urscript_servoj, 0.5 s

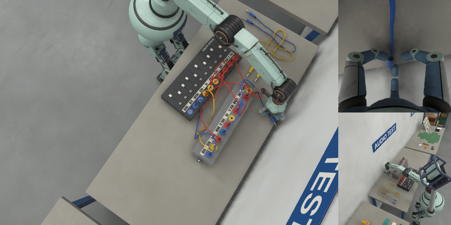R joints 13 71 27 -2 60 -51, 735 -183 865, 24 -11 -97, 76 64 11, 30, tips 0 -23 133, 20 12 132, -20 12 133. Torso joints 277. Base. Camera 433 -694 2143, -11 17 -98, 84 54 0
servoj([0.2182, 1.2331, 0.4677, -0.0369, 1.0508, -0.8819])
rq_move(200)
set_thumb([0.000, -0.023, 0.133])
set_index([0.020, 0.012, 0.132])
set_middle([-0.020, 0.012, 0.133])
set_torso([0.277])
set_base([0.000, 0.000, 0.0000])

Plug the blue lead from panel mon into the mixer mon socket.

servoj([0.2173, 1.2600, 0.4450, -0.0359, 1.0446, -0.8810])
set_thumb([0.000, -0.023, 0.132])
